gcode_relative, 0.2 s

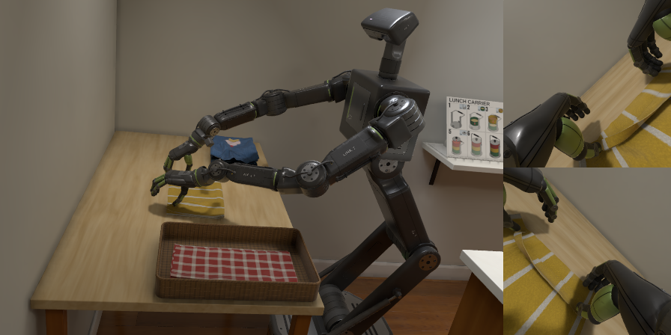R 679 -134 28, -1 -1 -100, 98 18 -1, 31, tips 15 24 124, 21 70 125, 4 70 125, -12 71 122, -28 72 110. L 713 58 37, 40 -12 -91, -87 27 -41, 57, tips 15 -11 125, 21 -82 125, 4 -83 126, -12 -83 122, -28 -85 109. Base. Camera 668 1410 722, -15 -91 -38, -98 11 13

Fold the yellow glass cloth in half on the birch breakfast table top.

T2 G91 G1 X-1.3 Y3.1 Z-2.7 A0.6 B2.3 C1.3 S36.1
T2 M100 (index) 0.0 1.9 0.1
T2 M100 (middle) 0.0 1.9 0.1
T2 M100 (ring) 0.0 1.9 0.1
T2 M100 (little) 0.0 1.3 0.3
